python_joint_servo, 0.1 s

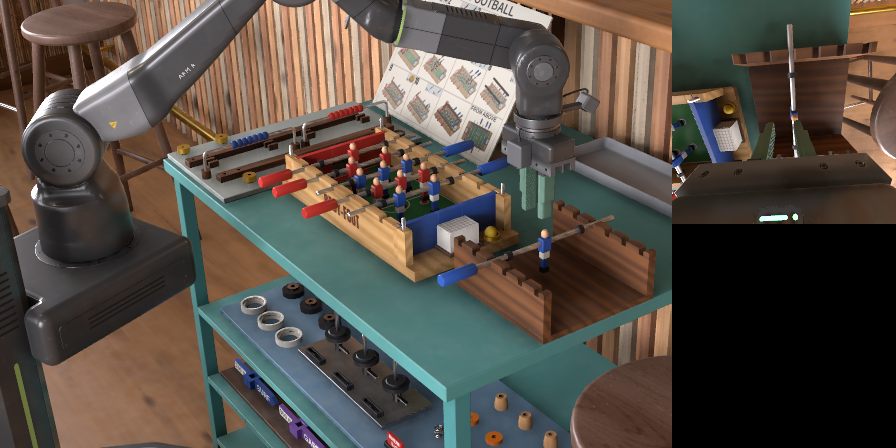R joints 50 63 42 0 74 -31, 457 -576 132, 0 0 -100, -33 -94 0, 26. Torso joints 423. Base. Camera -849 -1341 897, 66 59 -46, 64 -77 -7
arm.servo_j([0.874, 1.102, 0.740, 0.003, 1.297, -0.535])
arm.gripper.move(0.026)
torso.move(0.423)
base.move(0.000, 0.000, 0.000)

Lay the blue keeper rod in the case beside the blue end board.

arm.servo_j([0.893, 1.132, 0.694, 0.000, 1.310, -0.552])
